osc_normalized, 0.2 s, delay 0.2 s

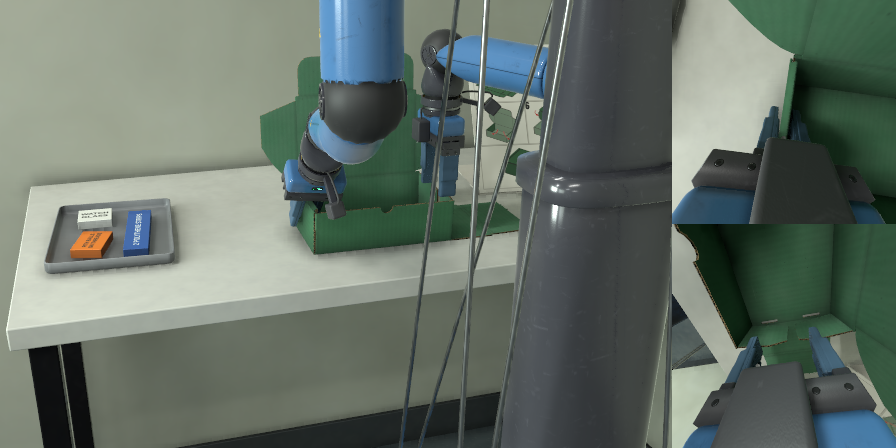R 417 -38 84, -1 0 -100, 100 1 -1, 68. L 445 199 35, 55 9 -83, -2 -99 -12, 17. Base. Camera -843 494 537, 90 -25 -36, -27 -96 0

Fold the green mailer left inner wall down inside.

[0.001, 0.001, -0.008, 0.000, 0.000, 0.000, -0.46, -0.006, -0.001, -0.043, 0.000, 0.000, 0.000, 0.69, 0.000, 0.000, 0.000]
